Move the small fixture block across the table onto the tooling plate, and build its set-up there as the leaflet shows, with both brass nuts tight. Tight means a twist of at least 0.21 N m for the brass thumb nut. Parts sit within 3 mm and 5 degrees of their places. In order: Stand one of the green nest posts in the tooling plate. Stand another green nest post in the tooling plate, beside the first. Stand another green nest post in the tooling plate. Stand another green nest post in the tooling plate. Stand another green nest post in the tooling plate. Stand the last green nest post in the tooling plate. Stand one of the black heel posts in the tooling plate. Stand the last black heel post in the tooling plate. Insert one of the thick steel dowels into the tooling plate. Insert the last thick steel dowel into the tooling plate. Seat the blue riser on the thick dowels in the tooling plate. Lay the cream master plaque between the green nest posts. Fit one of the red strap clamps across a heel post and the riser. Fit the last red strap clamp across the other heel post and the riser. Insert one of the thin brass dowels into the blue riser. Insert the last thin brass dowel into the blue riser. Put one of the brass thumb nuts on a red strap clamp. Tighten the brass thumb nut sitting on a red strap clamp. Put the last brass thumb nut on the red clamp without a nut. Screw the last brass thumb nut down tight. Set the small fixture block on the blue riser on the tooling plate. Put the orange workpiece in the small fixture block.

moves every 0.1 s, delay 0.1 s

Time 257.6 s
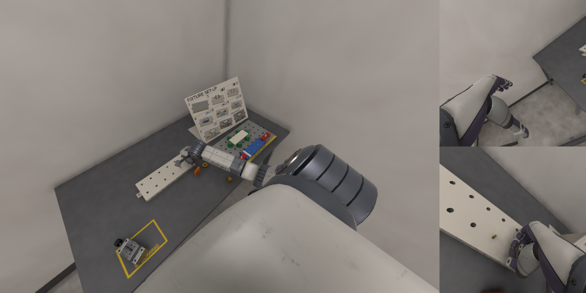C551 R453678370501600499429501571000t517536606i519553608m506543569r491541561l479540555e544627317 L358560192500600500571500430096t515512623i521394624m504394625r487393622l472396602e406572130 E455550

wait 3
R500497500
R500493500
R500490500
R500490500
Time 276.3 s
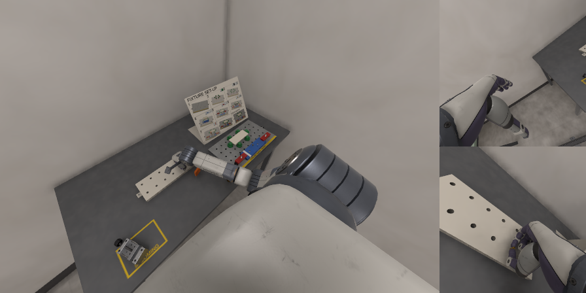C551 R443678361500600499429501571000t517537607i519555608m507543574r490540566l479539560e538629313 L358560192500600500571500430096t515512623i521394624m504394625r487393622l472396602e406572130 E455550

Rt501500498i501499498m500500498r500500498l500501498
Rt501503498i501497498m500500497r500500497l501500497
Rr500500497l501500497
Rm500500497r500500497l500500498
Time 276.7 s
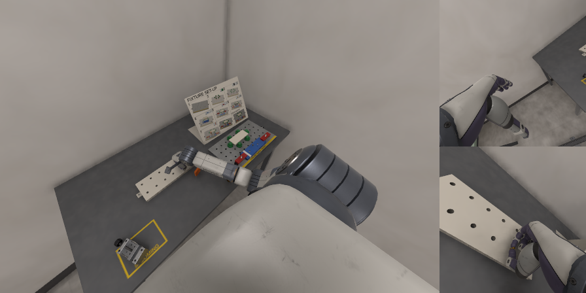C551 R443678361500600499429501571000t518536606i519553607m507543572r490540564l479539558e538629313 L358560192500600500571500430096t515512623i521394624m504394625r487393622l472396602e406572130 E455550

Rr500501498
Rl500501499
Rr500501499
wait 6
R500496499
R500493499
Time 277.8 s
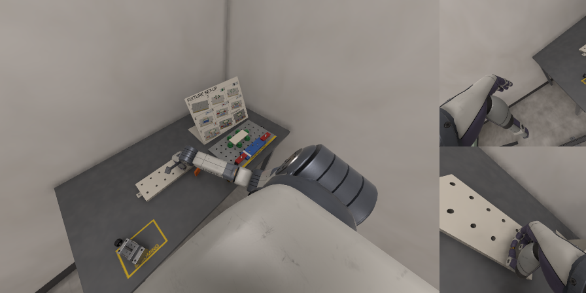C551 R443678361500600499429501571000t518537606i519553608m507543569r490541561l479540555e538629313 L358560192500600500571500430096t515512623i521394624m504394625r487393622l472396602e406572130 E455550

R500490500
R500490500
R500489500
R500488500
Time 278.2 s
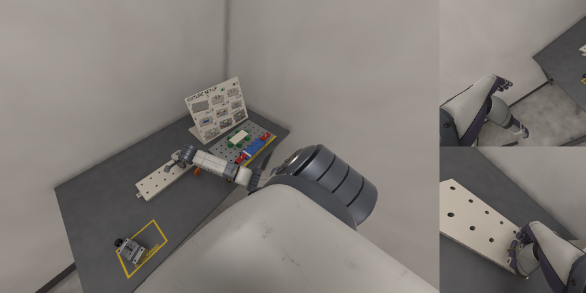C551 R443674361500600499429501571000t518537606i519553608m507543569r490541561l479540555e538629314 L358560192500600500571500430096t515512623i521394624m504394625r487393622l472396602e406572130 E455550

R500483500
R501476500
R509467503500501500500
R520463506500502500500
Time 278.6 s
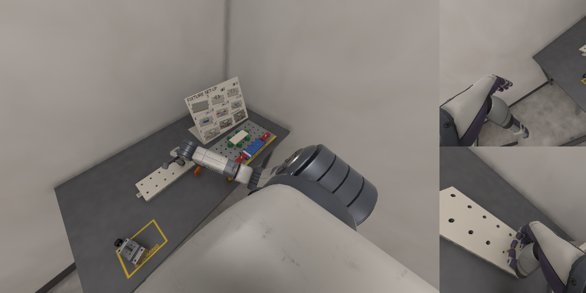C551 R444666361500600499429501571000t518537606i519553608m507543569r490541561l479540555e538628315 L358560192500600500571500430096t515512623i521394624m504394625r487393622l472396602e406572130 E455550

R537471512500505500500
R550485515499506500500
R558494518500507500500
R559496518500508499500e549487499
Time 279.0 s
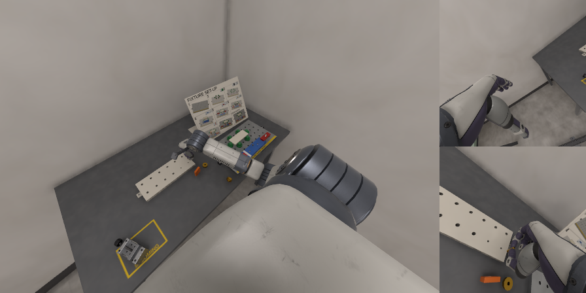C551 R459657366500600499434501575000t518537606i519553608m507543569r490541561l479540555e548626318 L358560192500600500571500430096t515512623i521394624m504394625r487393622l472396602e406573130 E455550

R558496518500508499500
R557496518500508500500
R558497518500508500500
R558497518500508500500
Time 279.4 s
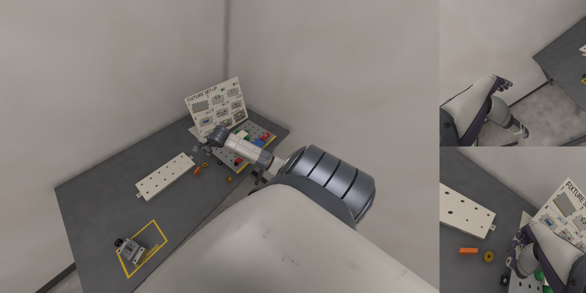C551 R481655373500600499442500582000t518537606i519553608m507543569r490541561l479540555e567620316 L358560192500600500571500430096t515512623i521394624m504394625r487393622l472396602e406573130 E455550

R559498519500508499500
R558499519500507500500
R558500519500507500500
R558501518500508500500
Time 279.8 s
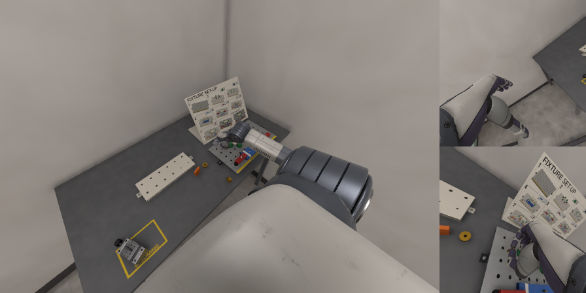C551 R501655379499600499450500587000t518537606i519553608m507543569r490541561l479540555e583613312 L358560192500600500571500430096t515512623i521394624m504394625r487393622l472396602e406573130 E455550

R558502518501508499500
R558502518501508500500
R558502518501508500500
R558503518500508500500
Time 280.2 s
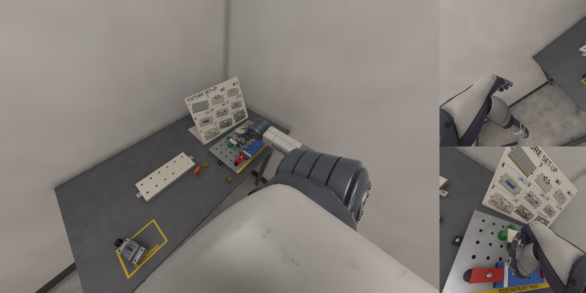C551 R524655387499600500459500591000t518537606i519553608m507543569r490541561l479540555e593606306 L358560192500600500571500430096t515512623i521394624m504394625r487393622l472396602e406573130 E455550

R558504518500508500500
R557506518500508500500
R548515515501506500500
R535525511501505499500
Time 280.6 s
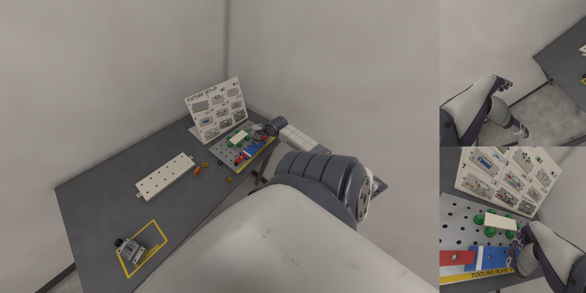C551 R549657395498600500471499596000t518537606i519553608m507543569r490541561l479540555e599602301 L358560192500600500571500430096t515512623i521394624m504394625r487393622l472396602e406573130 E455550

R519529506
R507524502
R501515500500500500500
hold
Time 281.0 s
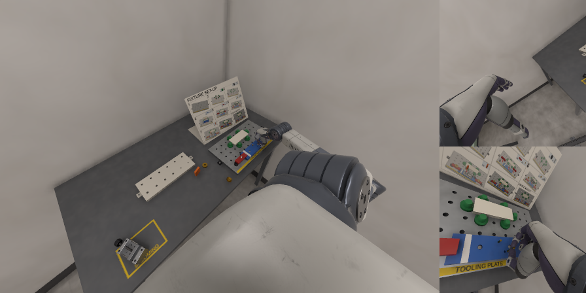C551 R556667397499600501474499596000t518537606i519553608m507543569r490541561l479540555e598604300 L358560192500600500571500430096t515512623i521394624m504394625r487393622l472396602e406572130 E455550

hold
hold
hold
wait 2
R499500500501500500500
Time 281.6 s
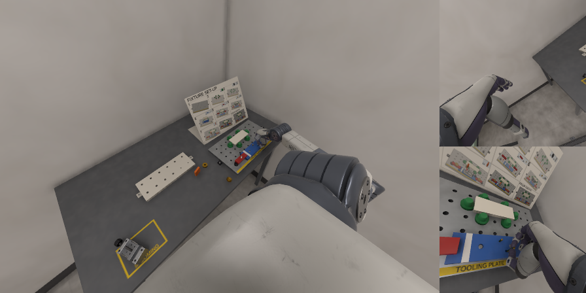C551 R556667397499600501474499596000t518537606i519553608m507543569r490541561l479540555e598604300 L358560192500600500571500430096t515512623i521394624m504394625r487393622l472396602e406572130 E455550

R499501500502500501500
R500501500503500501500
R500501500503500501500
R500501500503500501500
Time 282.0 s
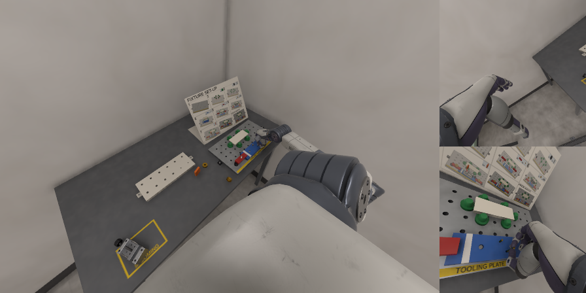C551 R556668397498600503474496596000t518537606i519553608m507543569r490541561l479540555e598605299 L358560192500600500571500430096t515512623i521394624m504394625r487393622l472396602e406573130 E455550

R500502500502500501500
R500503500502500501500
R500504500
R500505500
